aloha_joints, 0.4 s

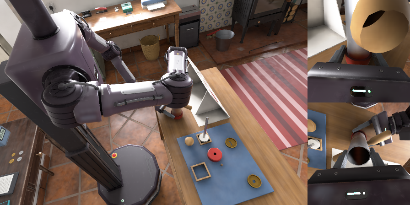R joints 76 4 -101 73 -75 -10 142, 460 30 943, 0 0 -100, -29 96 0, 58. L joints 27 30 -99 60 36 23 -125, 457 33 811, 59 -77 -24, -80 -60 0, 70. Torso joints 878. Base. Camera 237 -579 1703, 10 63 -77, 94 -30 -13
[0.473, 0.517, -1.721, 1.055, 0.636, 0.393, -2.188, 0.63, 1.331, 0.078, -1.754, 1.275, -1.309, -0.173, 2.477, 0.52, 0.878, 0.000, 0.000, 0.000]

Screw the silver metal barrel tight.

[0.468, 0.518, -1.718, 1.063, 0.639, 0.372, -2.191, 0.54, 1.316, 0.081, -1.733, 1.268, -1.322, -0.190, 2.577, 0.47, 0.878, 0.000, 0.000, 0.000]
